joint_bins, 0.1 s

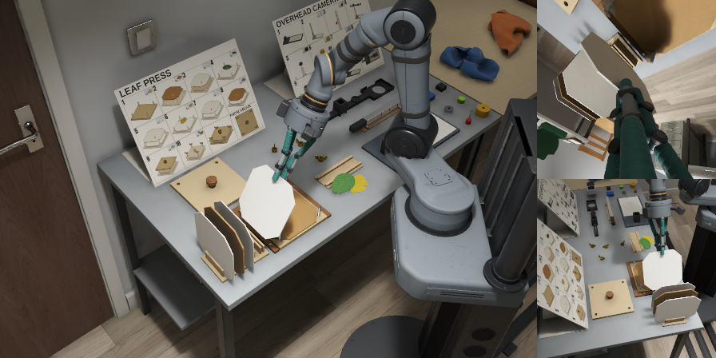R joints 64 -42 4 141 43 41 -32, 437 -115 993, 35 36 -86, -62 -60 -51, 6. Torso joints 757. Base. Camera 376 953 2057, 6 -70 -71, -100 -9 1

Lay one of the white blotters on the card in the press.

152 121 146 127 149 144 79 0 127 128 128 128
